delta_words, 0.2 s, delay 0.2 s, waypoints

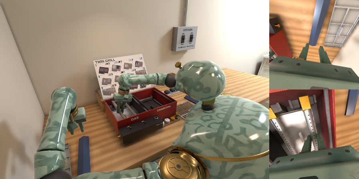R -113 499 737, -22 97 -13, -86 -26 -43, 19. L -287 437 498, -6 97 24, -95 2 -31, 34. Base. Camera 606, -2 43 90, 100 4 0

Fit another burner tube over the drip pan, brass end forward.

R down 4 tipaway 1 close 19 L right 1 B500500501
